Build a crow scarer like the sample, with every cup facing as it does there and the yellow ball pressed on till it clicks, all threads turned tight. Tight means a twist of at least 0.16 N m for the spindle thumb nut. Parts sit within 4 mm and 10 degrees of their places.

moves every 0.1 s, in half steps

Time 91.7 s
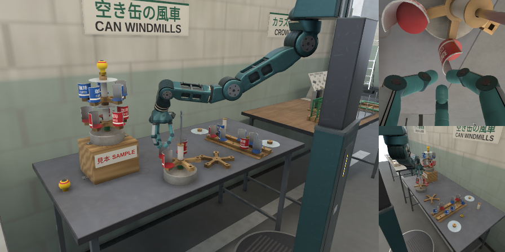C518 R470613530504597477546478414015t500485652i514508652m486508653e542554538

R498470608508508498500
R513488629510520491500
R529500635509530487500
R541512632509538487500
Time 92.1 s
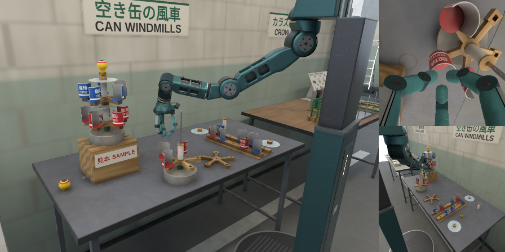C518 R474611557506598482530481406015t500485652i514508652m486508653e542555549

R549518628511544489500
R555522623511550489500
R559522623514552491500
R563526621516554493500
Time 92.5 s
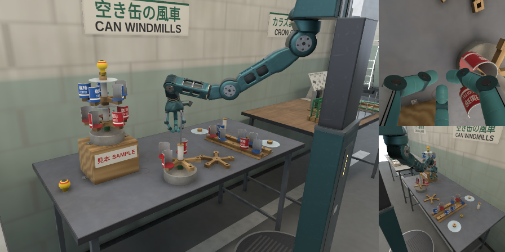C518 R486616584507599488493489401015t500485652i514508652m486508653e545558560

R564526619518556497500
R566526619520558499500
R568526617522558501500
R570528614524556505500
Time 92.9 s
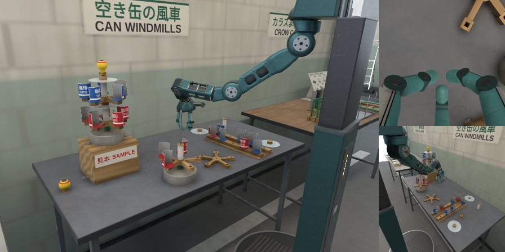C518 R500621609505600500452502412015t500484652i514508652m486508653e550562571

R572528612524556507500
R572526612527554511500
R574526612531554514500
R576524608533552518500
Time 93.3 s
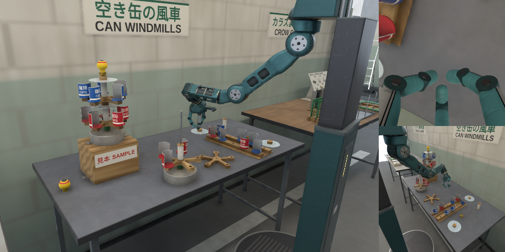C518 R516627634499598520421511440015t500484652i514508652m486508653e558567579

R578522608533552522500
R578520604533552526500
R573516596534548528500
R556514571525536525500
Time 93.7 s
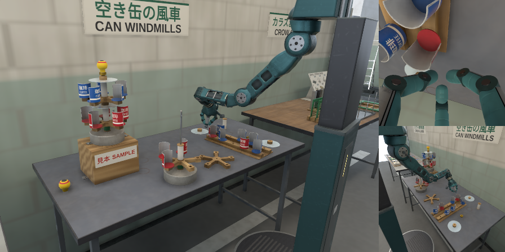C518 R531631656492590543404504474015t500484652i514508652m486508653e569572584

R534514542517522517500
R515508517509510510500
hold
hold
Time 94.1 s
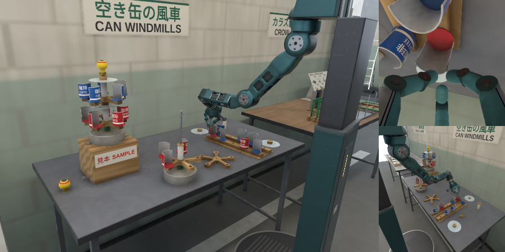C518 R534632660490587549402499480015t500484652i514508652m486508653e572574585

hold
R496520500500500498500
R494538502
R496542502
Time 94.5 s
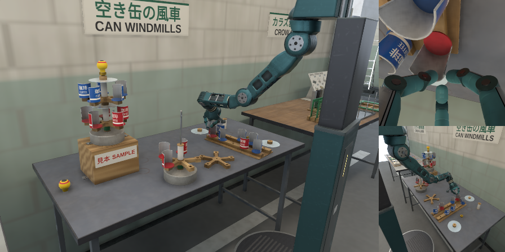C518 R533637660490587549402500480015t500484652i514508652m486508653e571573586

R498536500
R500520500
hold
hold
Rt500502500i498499500m503499500
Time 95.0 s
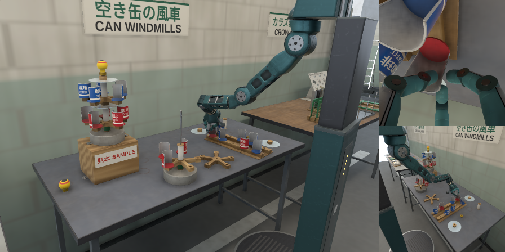C518 R533641660490587549402500480015t500484652i514508652m486508653e569571587

R500502500t500504500i496498500m504497500
Rt500504500
Rt500504500i496498500m505497500
Rt500504500i496498500m505497500
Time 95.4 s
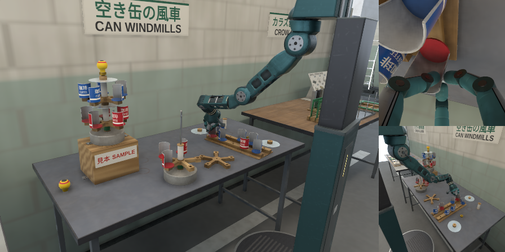C518 R533641660490587548402500480006t500489652i510506652m490506653e569571587

Rt500504500i496498500m505497500
Rt500499500i496498500m501500499
Rt500503498i496498498m505497497
Rt500507496i492495495m510494494
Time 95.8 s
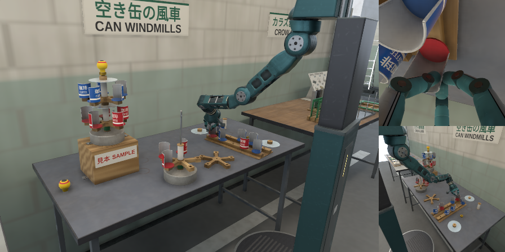C518 R533641660490587549402500480003t500489653i508504653m492504653e569571587

Rt500512493i488493491m514492491
Rt500512494
Ri488493492
hold
hold
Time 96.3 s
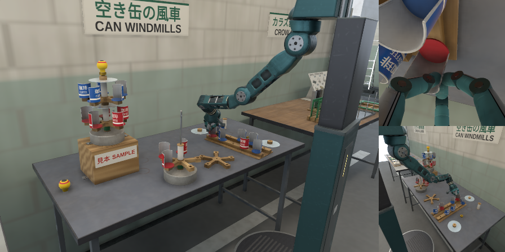C518 R533641660490587548402500480000t500490652i507504651m494503652e569571587

R500478500
R498456496502498500500
R489442483504494498500
R478438463504488496500i491494494m510493494
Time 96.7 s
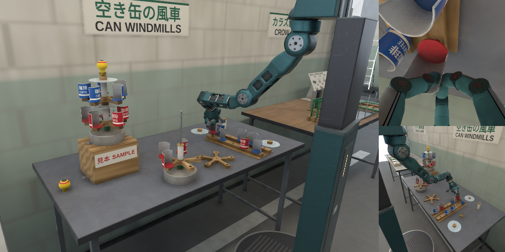C518 R532633659490586549402501479000t500490652i505503651m495503651e571574584

R464442430506480492500m509493494
R459450400507474488500i491494494m509493494
R460462382505470484500i491494494m509493494
R463470374503468482500i491494494m509493494
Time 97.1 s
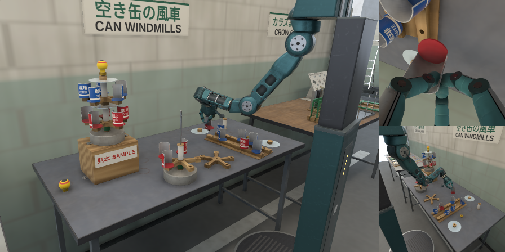C518 R526623643488585551407508465000t500490652i505503651m496503651e573580572

R469480371503464482500i492493494m508493494
R473484371501462484500i492493494m508493494
R475488371499460484500i492493494m508493494
R477490371499460484500i492493494m508492494
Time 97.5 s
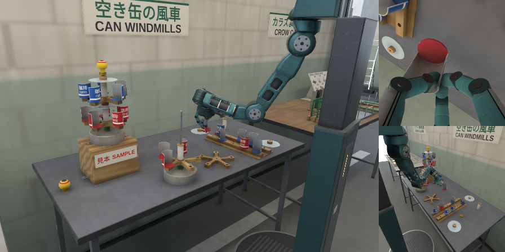C518 R518619612485586548424521439000t500490652i505503651m496503652e577585558

R479492371499456484500i492493494m508492495
R481494371499454484500i492492494m507492495
R485494371497454486500i492492494m507492495
R485494369497454488500i492492494m507492494
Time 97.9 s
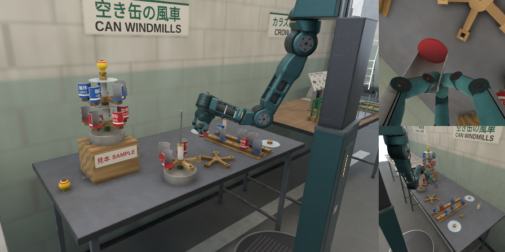C518 R514617584480588542450528418000t500490652i505503651m496503652e581587548

R487496369496454492500t500513493i493492494m507492494
R487496371494456494500i493492494m507492494
R487498373492460498500i493491494m506492495
R487500371488464505500i493491494m506492495
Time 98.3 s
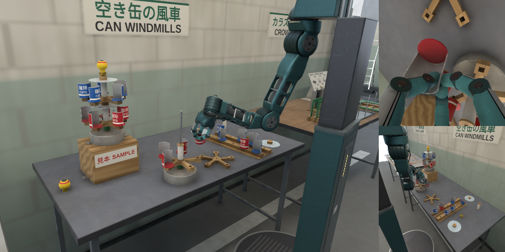C518 R512616556472591532480527406000t500490652i505503651m496503652e584588541

R485502373482468509500i493491494m506492495
R482502379479472511500i493491494m506492495
R476500385475476517500i493491494m506492495
R472500395471480520500i493491494m505492495
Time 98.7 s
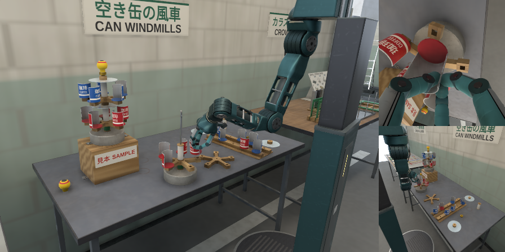C518 R507617529459591512499513401000t500490652i505503651m495503652e586587535

R476500421475486517500i493491494m505492495
R481498453483492513500i494491494m505491495
R491498478i494491494m505491495
R496498494496500502500i494491494m505491496
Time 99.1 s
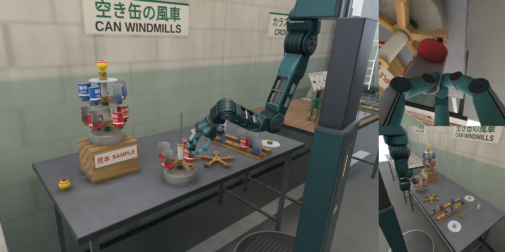C518 R503616517451587498505500400000t500490652i505503651m495503652e586587533

R500500500i494491494m505491496
Ri494491494m504491496
Ri494490495m504491496
Ri494490495m504491496
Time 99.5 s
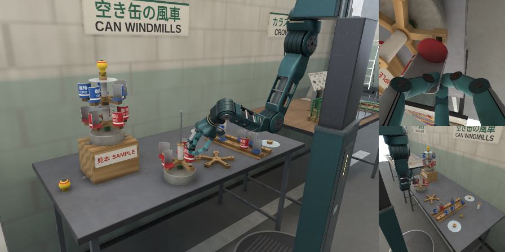C518 R503616517451587497505500400000t500490652i505503651m495503652e586587533

R498506500500504498500i494490495m504491496
R498516500500512496500i494490495m504491496
R498522498500512496500i495490494m504491496
R498526498i495490494m504492496
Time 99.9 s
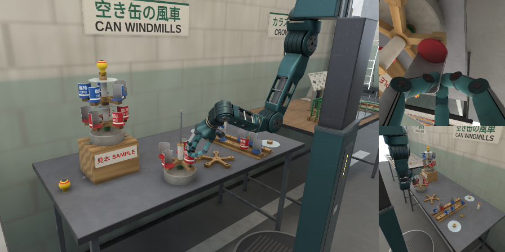C518 R503619517452588500499500400000t500490652i505503651m495503652e584586532

R500528498500502498500i495490494m504492496
R500528500t500514493i495490495m504492496
R500522500i495490495m504492496
Ri495490495m504492496
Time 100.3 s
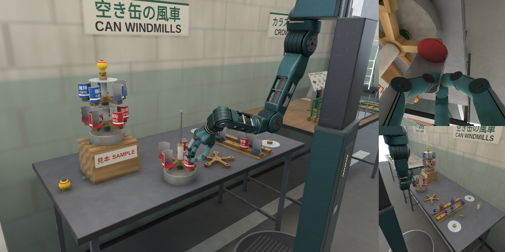C518 R503625517453588501498500400000t500490652i505503651m495503652e585587532

Ri495490495m504492496
Ri495490495m504492496
Ri495490495m504492496
Rt500507496i497495497m502496498
Rt500499500i499500500m501500500
Ri501501500m499500500
Rt500499500i502501500m498501500
